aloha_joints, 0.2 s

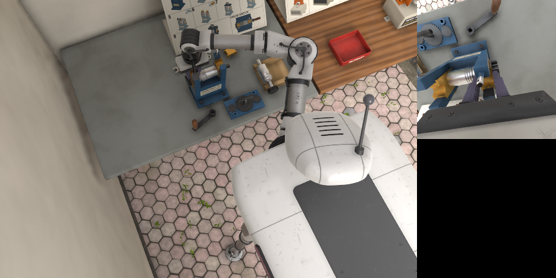R joints 39 106 -91 102 -74 86 63, 728 113 165, -1 1 -100, 1 100 1, 29. Torso joints 648. Base. Camera -6 351 1587, 31 -12 -94, -39 -92 -1
[0.681, 1.844, -1.588, 1.782, -1.300, 1.496, 1.094, 0.26, 0.648, 0.000, 0.000, 0.000]

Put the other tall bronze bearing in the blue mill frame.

[0.681, 1.843, -1.588, 1.781, -1.300, 1.496, 1.093, 0.40, 0.648, 0.000, 0.000, 0.000]
